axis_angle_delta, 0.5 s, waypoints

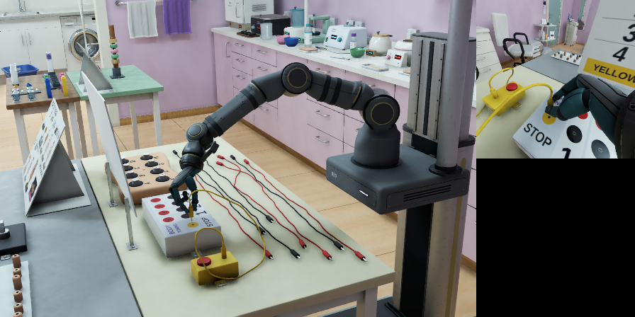R 653 39 866, -11 62 -78, 98 17 -1, 1, tips 13 30 104, 13 51 105, 5 37 55. Base. Camera 988 1277 1456, -34 -88 -34, -93 37 -4

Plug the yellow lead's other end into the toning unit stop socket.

position: -0.3 -0.2 -1.0; rotation: 0.81 -0.59 0.00 3.6; gripper: 0.1; thumb: 0.1 0.4 -0.1; index: 0.1 -0.4 -0.1; middle: 0.0 0.0 0.0
base: 0.0 0.0 0.0
